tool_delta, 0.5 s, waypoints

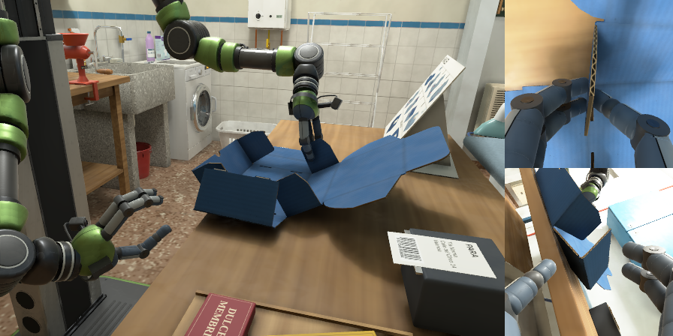R -158 318 565, 77 -27 58, -10 -94 -31, 66, tips 0 -42 145, 12 41 147, -12 41 146. L 151 294 839, 17 96 -24, -44 -15 -88, 0, tips 0 8 145, 12 -7 146, -12 -7 146. Base. Camera 1206, 1 37 93, 100 -3 0

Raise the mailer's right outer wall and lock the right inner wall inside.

R500500500500500500500t500500500i500500500m500500500 L487501496500500500500t500478487i500518490m500519490 B500500500
